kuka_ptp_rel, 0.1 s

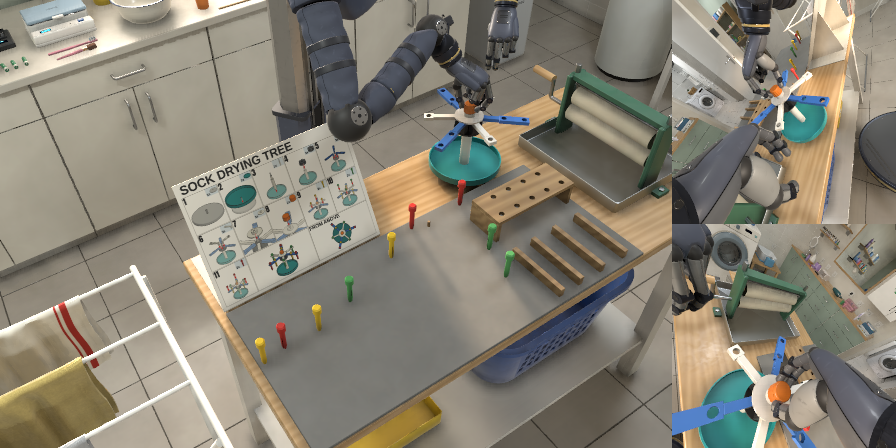R joints 29 31 -66 127 7 -91 66, 405 -62 1062, 0 1 -100, 99 10 0, 23, tips 14 28 124, 24 66 125, 6 66 125, -10 42 56, -22 41 51. L joints 21 49 -39 115 74 -66 -38, 404 158 1061, 0 0 -100, -20 98 0, 35, tips 15 -22 124, 23 -72 125, 6 -72 125, -10 -40 66, -21 -39 60. Torso joints 937. Base. Camera 685 -1386 1984, -32 63 -71, 91 41 -5

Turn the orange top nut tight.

R: PTP_REL {A1 0.06, A2 -0.25, A3 -0.01, A4 -0.13, A5 -0.04, A6 -0.46, A7 0.17}
R: GRIP(8.5)
